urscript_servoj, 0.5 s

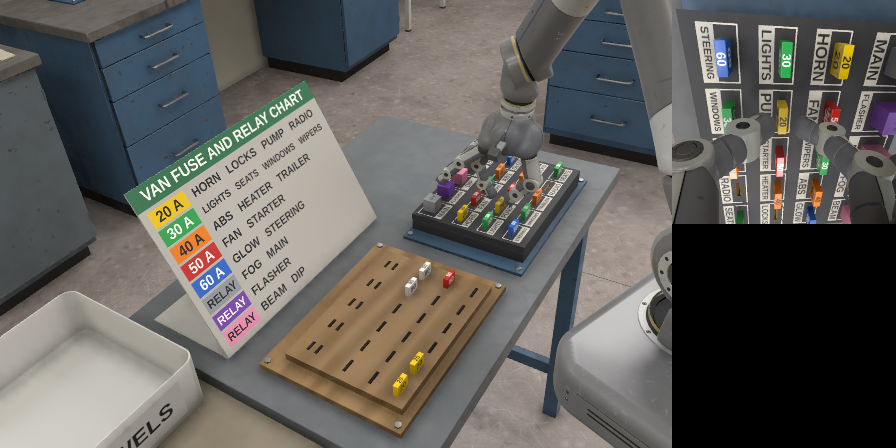R joints 8 23 -14 116 4 44 -64, 536 -152 63, 10 4 -99, 94 33 11, 15, tips 0 -20 175, 30 113 166, 0 18 178, -30 112 167. Torso joints 723. Camera -207 689 799, 69 -43 -58, -58 -81 -9
servoj([0.1354, 0.4036, -0.2460, 2.0194, 0.0678, 0.7735, -1.1094])
rq_move(230)
set_thumb([0.000, -0.020, 0.175])
set_index([0.030, 0.113, 0.166])
set_middle([0.000, 0.018, 0.178])
set_ring([-0.030, 0.112, 0.167])
set_torso([0.723])

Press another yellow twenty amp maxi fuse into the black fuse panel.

servoj([-0.0329, 0.2220, -0.2438, 2.1921, -0.0180, 0.7585, -0.8805])
rq_move(225)
set_thumb([0.000, -0.022, 0.176])
set_index([0.030, 0.125, 0.157])
set_middle([0.000, 0.019, 0.178])
set_ring([-0.030, 0.124, 0.157])
